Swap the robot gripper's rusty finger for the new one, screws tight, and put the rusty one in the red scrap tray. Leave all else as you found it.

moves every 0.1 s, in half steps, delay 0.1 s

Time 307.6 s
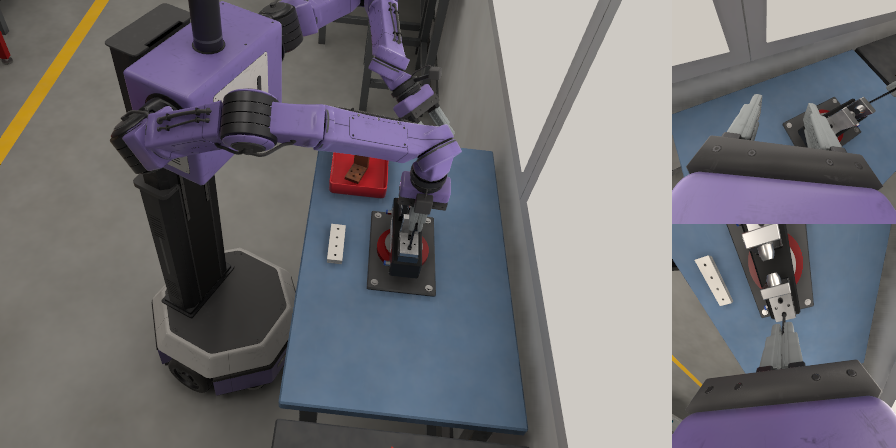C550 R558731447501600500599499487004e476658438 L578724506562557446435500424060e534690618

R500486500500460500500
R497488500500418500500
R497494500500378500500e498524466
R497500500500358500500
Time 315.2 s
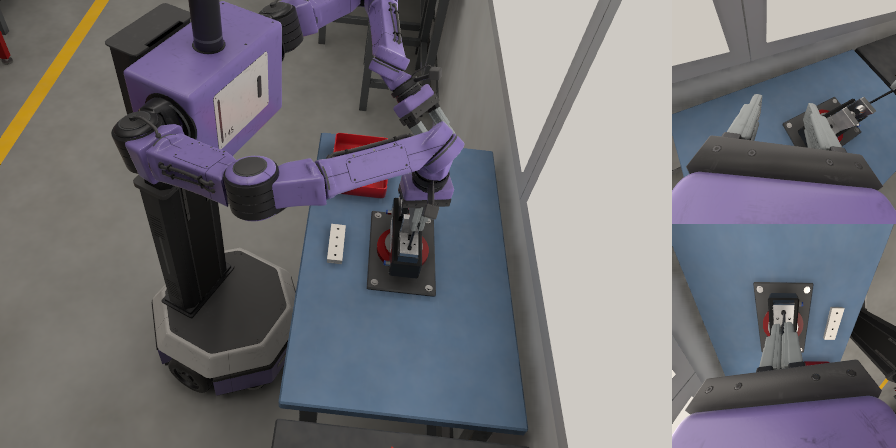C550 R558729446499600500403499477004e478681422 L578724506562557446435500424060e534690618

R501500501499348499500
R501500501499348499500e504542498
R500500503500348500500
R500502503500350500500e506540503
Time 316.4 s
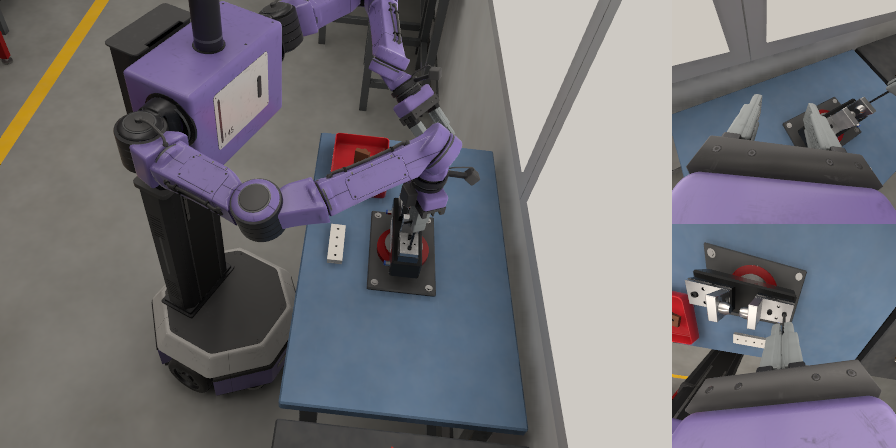C550 R558731447501600500524499403004e480695422 L578724506562557446435500424060e534690618

R499502499501642501500e493462496
R497502497500642503500
R497502497500644503500e494466500
R497502497501644501500
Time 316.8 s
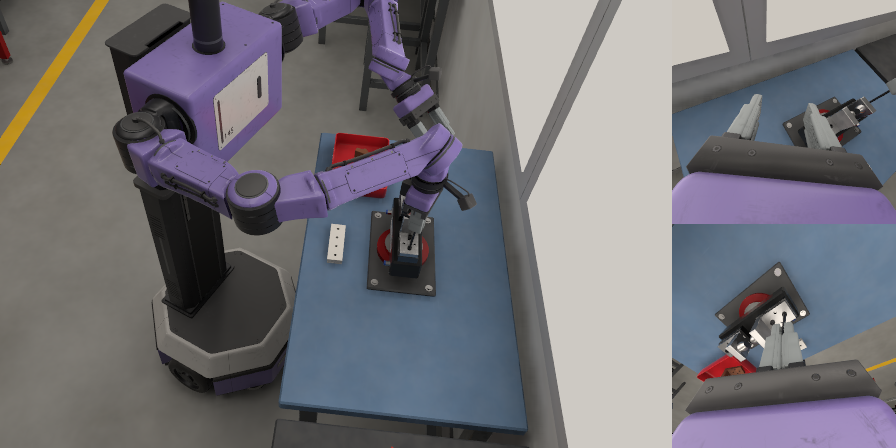C550 R558731446500600500444500417005e479689421 L578724506562557446435500424060e534690618

R499502499500644500500e494468500
R497502500500644500500
R497502500499644501500e495468506
R497502500501644501500
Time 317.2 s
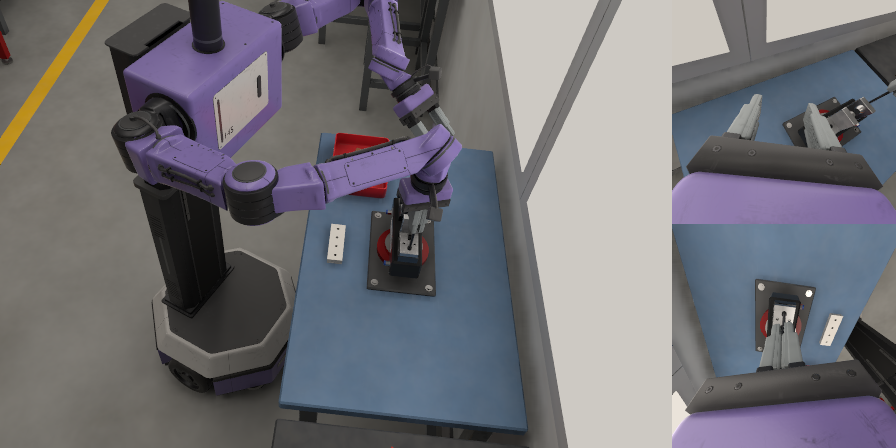C550 R558731446500600500401500487005e478683421 L578724506562557446435500424060e534690618

R497502500501642501500
R497502500501642501500e495466509
R499502501500642503500
R497502503500644503500e498468514
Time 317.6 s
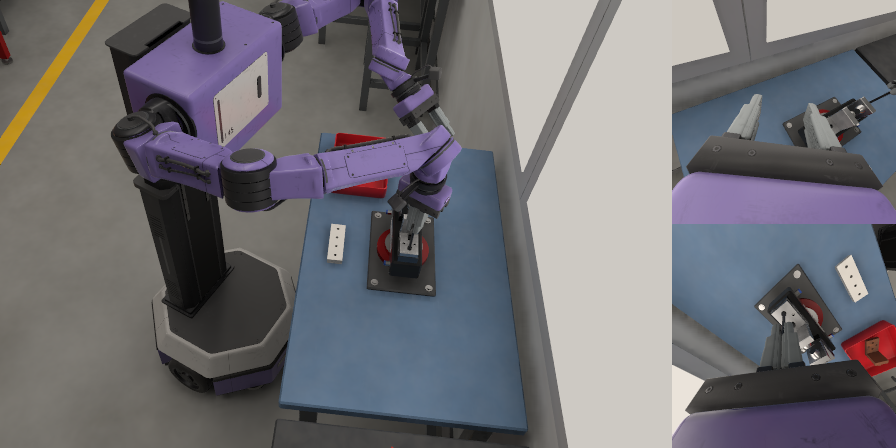C550 R557731446500600500424500566005e477677422 L578724506562557446435500424060e534690618

R497502503499644501500
R497502503499644501500e494466516
R499502501501642501500
R500502503501642501500
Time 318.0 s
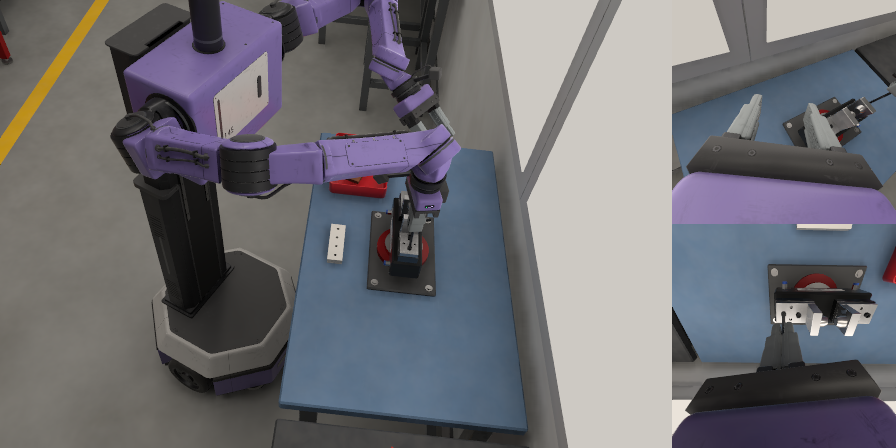C550 R557731447500600500499500600005e476670425 L578724506562557446435500424060e534690618

R500502503501644501500e500468527
R500502503500644500500
R500502503500644500500
R501502501501642501500e502472531
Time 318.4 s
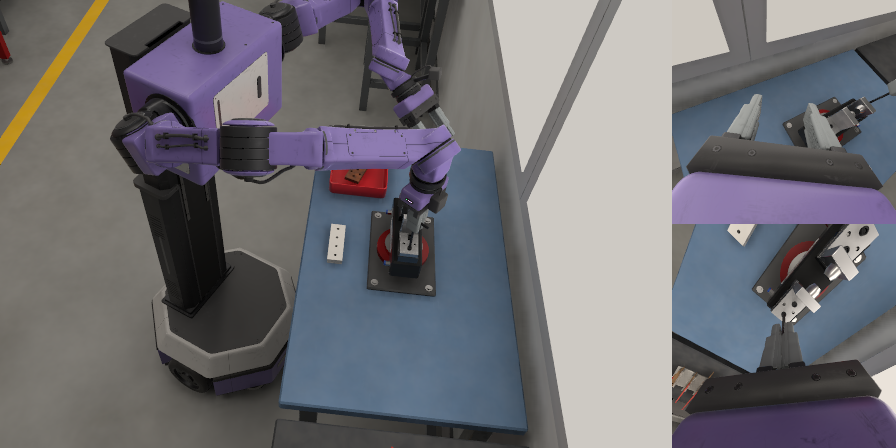C550 R557731447501600500574499567005e476665429 L578724506562557446435500424060e534690618

R501502501501642501500
R503502500501636501500e504478531
R501502501500596500500
R501502501499552501500
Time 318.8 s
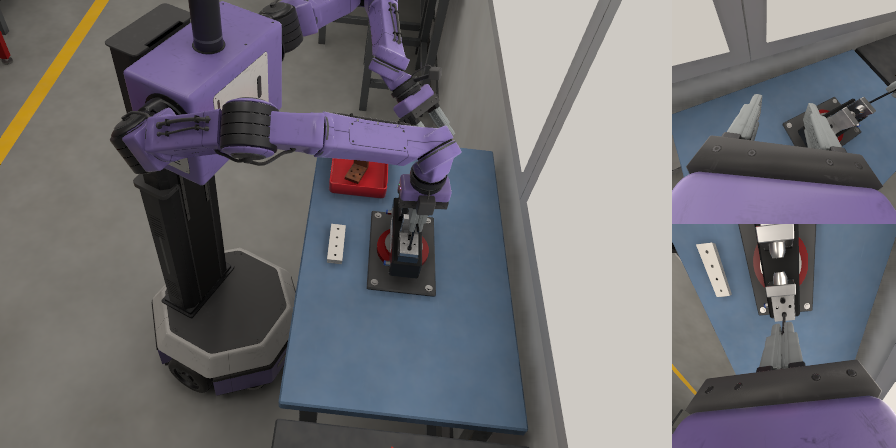C550 R558731447500600501600500501005e476660435 L578724506562557446435500424060e534690618

hold
hold
R500502500500500500500
hold
